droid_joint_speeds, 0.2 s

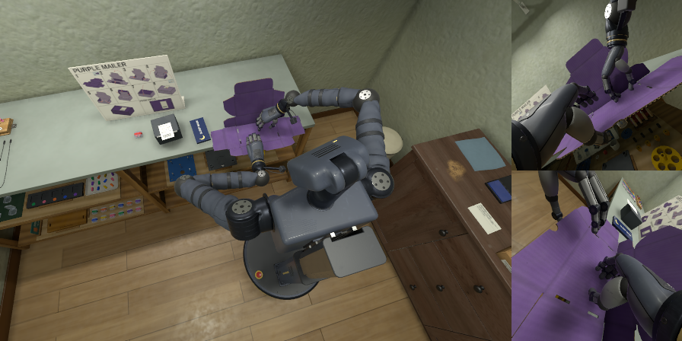R joints 101 23 -123 80 -43 35 122, 578 -25 817, 9 0 -100, 7 100 0, 37, tips 16 33 121, 20 93 126, 4 78 124, -12 86 122, -28 88 109. L joints 57 38 -100 132 -30 -91 94, 474 66 840, 69 -8 -72, -72 9 -69, 71, tips 15 -4 125, 21 -90 125, 4 -90 125, -13 -90 121, -27 -88 109. Torso joints 589. Base. Camera -113 254 1810, 42 -14 -90, -27 -96 2

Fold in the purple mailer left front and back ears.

[0.00, 0.00, 0.00, 0.00, 0.00, 0.00, 0.00, 0.76, -0.009, -0.113, 0.025, 0.002, 0.024, -0.006, 0.000, 0.030, 0.003, 0.000, 0.000, 0.000, 0.000, 0.000, 0.000, 0.20, 0.01, 0.33, 0.09, 0.82, 0.05, -0.22, 0.29, 0.000, 0.000, 0.000, 0.000, 0.000, 0.000, 0.000, 0.000, 0.000, 0.000, 0.000, 0.000, 0.000, 0.000, 0.000, -0.001, 0.000, 0.000, 0.00]
